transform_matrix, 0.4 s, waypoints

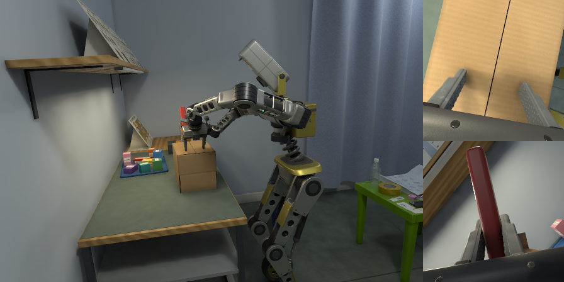R 502 -364 284, 91 -24 35, 2 -80 -60, 22. L 479 -1 209, 2 -42 -91, -100 -5 0, 76. Base. Camera 617 1328 556, -16 -96 -23, -98 18 -6
right matrix: -0.422 0.016 0.906 0.502 -0.545 -0.803 -0.240 -0.364 0.724 -0.595 0.348 0.284; gripper: 0.022
left matrix: 0.044 -0.999 0.022 0.479 -0.908 -0.049 -0.417 -0.001 0.417 -0.002 -0.909 0.209; gripper: 0.076
base: 0.000 0.000 0.000

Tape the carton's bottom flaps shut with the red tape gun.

right matrix: -0.417 0.025 0.908 0.502 -0.561 -0.794 -0.235 -0.360 0.715 -0.608 0.346 0.306; gripper: 0.000
left matrix: 0.040 -0.999 0.019 0.478 -0.905 -0.044 -0.424 -0.004 0.424 0.000 -0.905 0.202; gripper: 0.077
